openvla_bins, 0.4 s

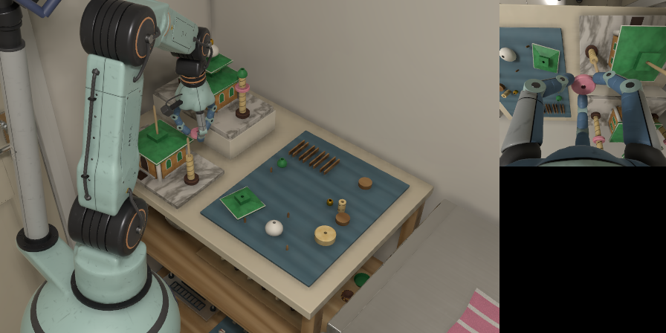R -128 -88 1558, 1 74 68, -33 -64 70, 35, tips 0 -23 146, 23 13 146, -23 13 146. Base. Camera 1180, 0 -74 -67

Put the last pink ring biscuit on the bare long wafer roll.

110 127 132 128 128 128 35 128 128 128 128 128 128 128 128 128 128 128 128
